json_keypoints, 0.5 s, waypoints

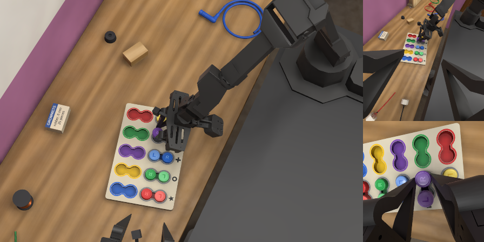R 361 -131 794, 40 15 -90, 37 -93 1, 26. L 256 146 1045, 23 -78 -58, -97 -22 -9, 66. Camera 117 366 2234, 13 -35 -93, -90 -43 3
{"right": {"points": [312.9, -148.8, 902.5, 352.6, -109.1, 793.9, 369.6, -152.3, 794.3]}, "left": {"points": [228.8, 239.3, 1115.0, 214.1, 136.3, 1041.4, 297.7, 155.0, 1048.7]}}

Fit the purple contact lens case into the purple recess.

{"right": {"points": [345.0, -110.8, 907.7, 386.2, -76.3, 798.9, 399.8, -110.3, 799.4]}, "left": {"points": [228.5, 239.4, 1114.6, 213.7, 136.1, 1041.3, 297.3, 155.0, 1048.4]}}
